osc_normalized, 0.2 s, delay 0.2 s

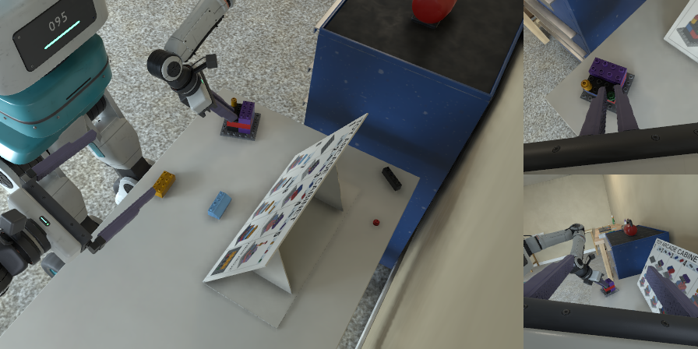R 456 -199 1127, 11 99 -7, 92 -13 -37, 128. L 404 225 828, 36 45 -82, 77 -64 -1, 15. Base. Camera 893 -520 1824, -26 51 -82, 86 50 4

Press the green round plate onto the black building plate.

[0.000, 0.000, 0.000, 0.000, 0.000, 0.000, -1.00, 0.000, 0.000, 0.000, 0.000, 0.000, 0.000, 0.53, 0.000, 0.000, 0.000]
